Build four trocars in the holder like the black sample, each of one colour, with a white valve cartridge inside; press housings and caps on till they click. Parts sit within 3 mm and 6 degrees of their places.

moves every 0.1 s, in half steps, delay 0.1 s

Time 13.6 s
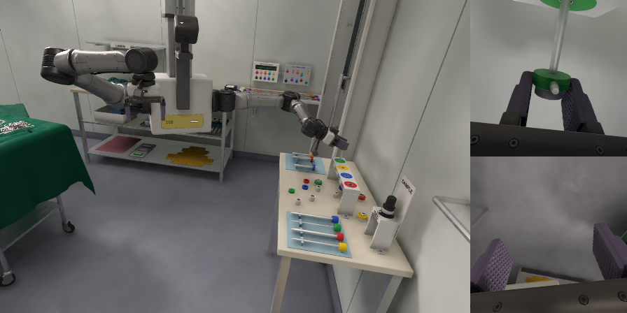C526 R429572465500600500405500468094e352539490 L635615541592536484517500599035e582587628

L500564500
L500552500
L500536500
L500520500
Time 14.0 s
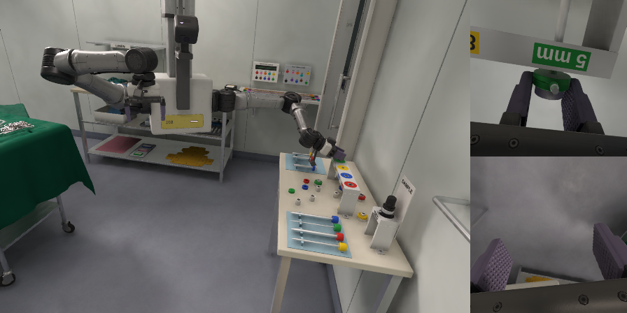C526 R429572465500600500405500468094e352539490 L635628541592536484517500599035e583588626

hold
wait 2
L500502500500500500510
hold
hold
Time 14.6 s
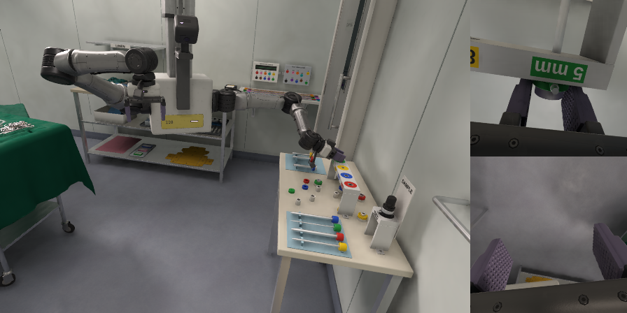C526 R429572465500600500405500468094e352539490 L635629541592536484517500599035e583589625

hold
hold
hold
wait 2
L480492504500498502488
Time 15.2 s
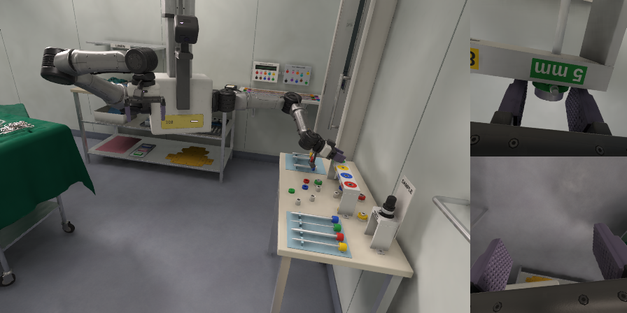C526 R429572465500600500405500468094e352539490 L635629541592536484517500599045e583589625

L460484506498494504500
L454482503499486512500
L457486496498480518500
L461486492498476524500
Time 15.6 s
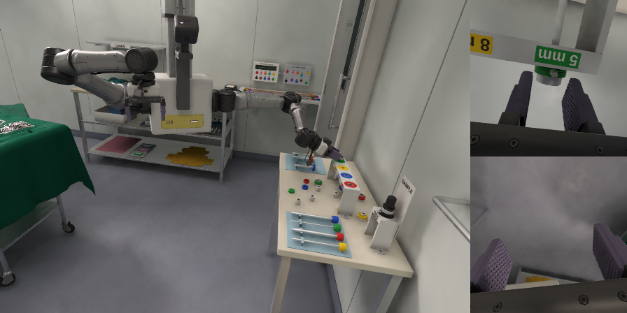C526 R429572466500600500405500468094e352539490 L629627542591539488513501599033e583588626

L461488492497472526500
L461488494497472526500
L461488494499472526500
L463488494499472526500
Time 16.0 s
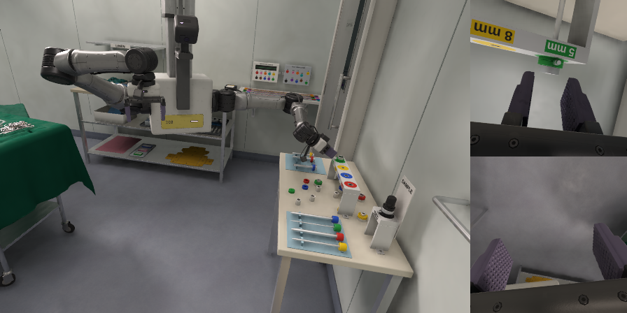C526 R429572465500600500405500468094e352539490 L621624540584555503494504600033e584588619

L463490490497472526500
L467498489494472525500
L471504489492472525500
L477512486490472523500
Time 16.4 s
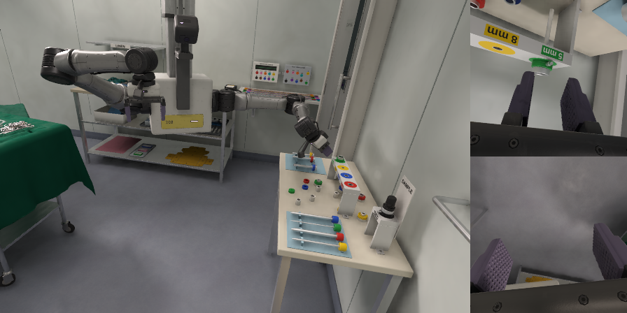C526 R429572465500600500405500468094e352539490 L613623538570569517474503596033e585587612

L482518484488472523500
L488528483486474521500
L490532481484474522500
L494536480484474520500
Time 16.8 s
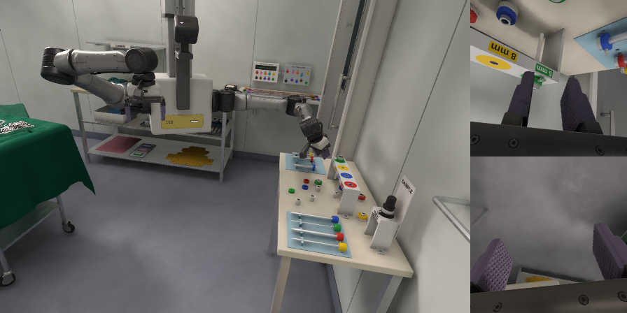C526 R429572465500600500405500468094e352539490 L609625536556580523457504590033e585587606

L496538478482472520500
L496538478482472520500
L496538478482474520500e501502486
L496538478482474520500
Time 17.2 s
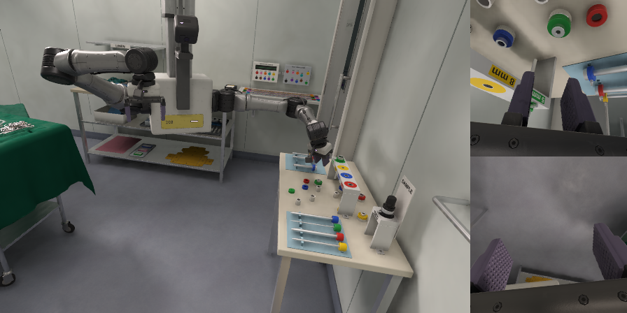C526 R429572465500600500405500468094e352539490 L608634531537591521437507578033e585589602

L496536476482474520500
L494536477482474520500
L494538477482474520500
L496536478482474518500
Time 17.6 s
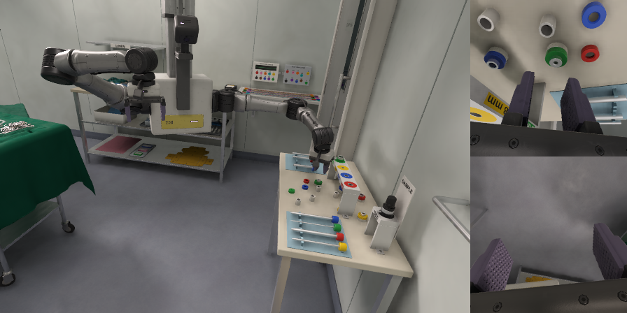C526 R429572465500600500405500468094e352539491 L607642526520597515423506563033e585590600

L498534480482474518500
L498528482485478515500
L496524484487482513500
L497518486491488509500
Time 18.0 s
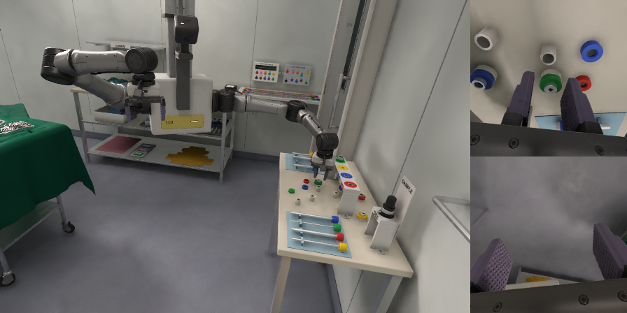C526 R429572465500600500405500468094e352539491 L606649522506600505412502548033e585593598

L499512492493492507500
L500506496
L500502500498498502500
L500500500
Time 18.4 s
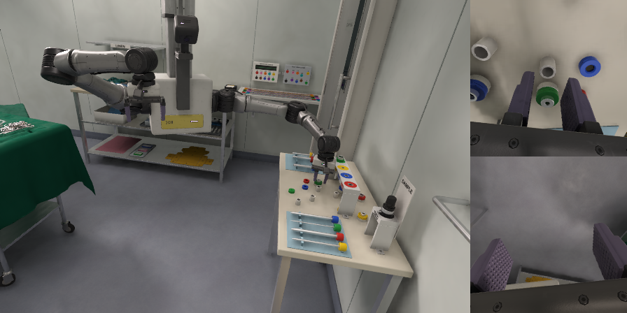C526 R429572465500600500405500468094e352539491 L606651520500600500409500542033e585594598

hold
L500502500
L500512500
L500526500
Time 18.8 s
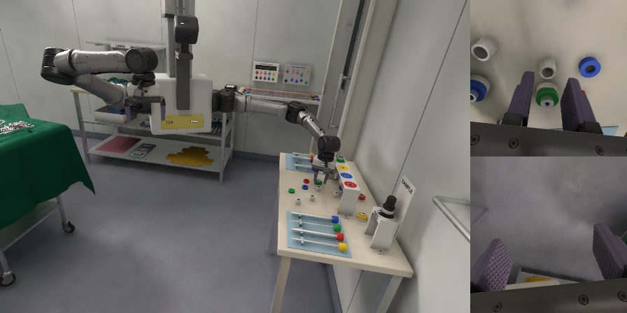C526 R429572465500600500405500468094e352539491 L606652520500600500409500542033e585594598

L500534500
L500534500
L500528500
L502522498
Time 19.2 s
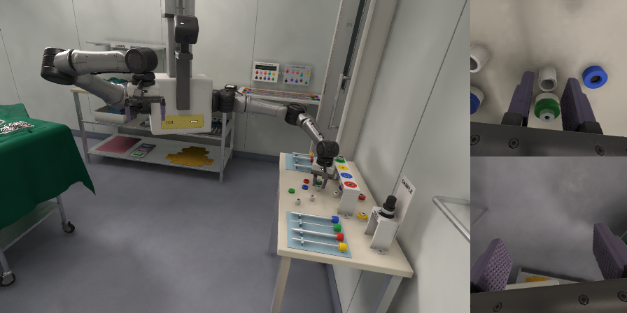C526 R429572465500600500405500468094e352539491 L606658520500600500409500542033e585596597

hold
L500504500
hold
hold
L500500500500500498466
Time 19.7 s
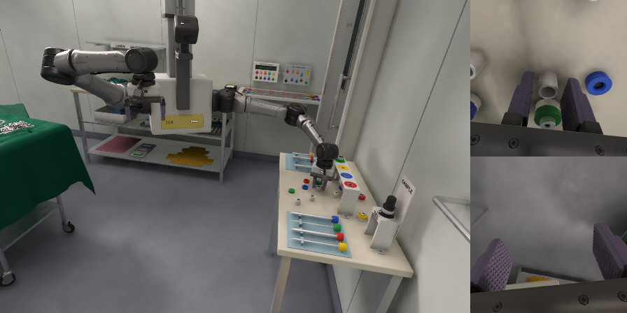C526 R429572465500600500405500468094e352539491 L606660520500600500409500542033e584597597

hold
hold
hold
hold
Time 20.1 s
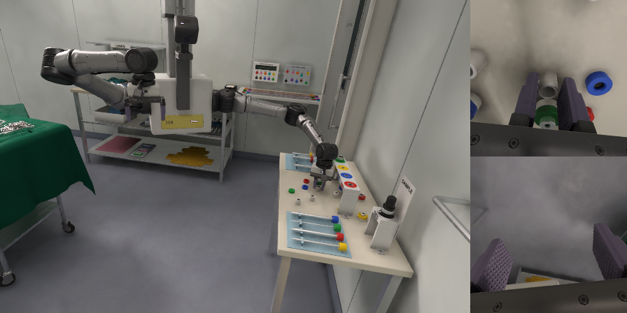C526 R429572465500600500405500468094e352539491 L606661520501600500409501542021e585597597

hold
hold
hold
L500480502
L498458504
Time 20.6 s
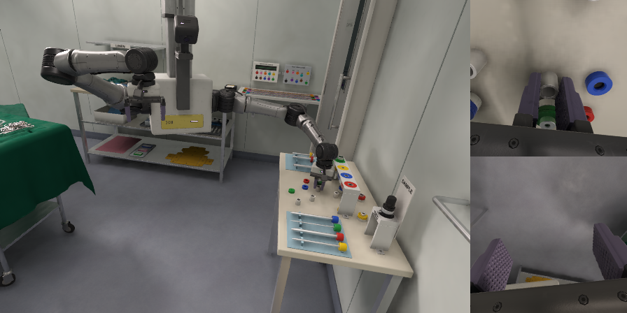C526 R429572465500600500405500468094e352539491 L606660520501600500409501542020e585597597

L495436515
L495424527
L496412537502500502500
L504408540e502470540
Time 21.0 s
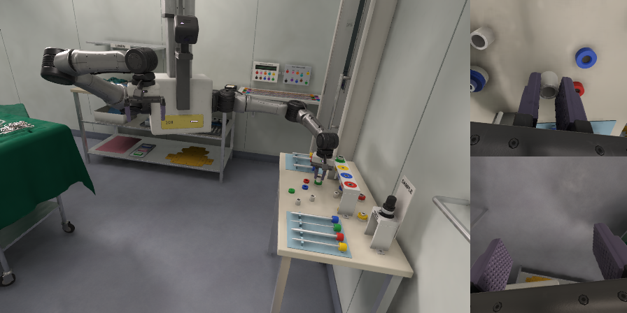C526 R429572465500600500405500468094e352539491 L605647524501600500409501542020e585593601

L522414540e501470534
L544420540
L562432538
L574440535
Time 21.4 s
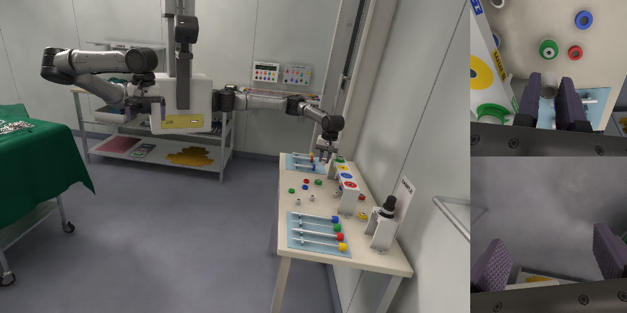C526 R429572465500600500405500468094e352539490 L611629532500600500409500542020e585587609

L577450531
L575456529
L565464526
L554474521
